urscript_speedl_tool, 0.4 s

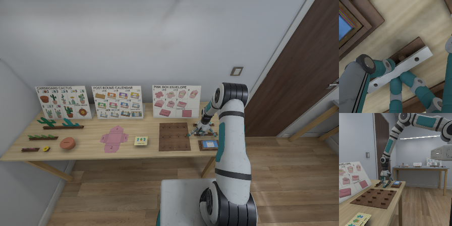R 263 915 582, 0 100 0, 2 0 100, 13, tips 0 -14 146, 106 -34 135, 8 12 146, -8 13 146, -109 -35 132. Base. Camera 936, 0 75 66, 100 0 0

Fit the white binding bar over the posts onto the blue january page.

speedl(in_tool([-0.025, -0.035, -0.096, 0.01, 0.00, -0.02]), a=5)
rq_move(255)
set_thumb([0.000, -0.004, 0.003])
set_index([-0.007, 0.003, 0.004])
set_middle([0.003, 0.002, 0.004])
set_ring([-0.002, 0.002, 0.003])
set_little([0.018, 0.006, 0.013])
set_base([0.000, 0.000, 0.000])
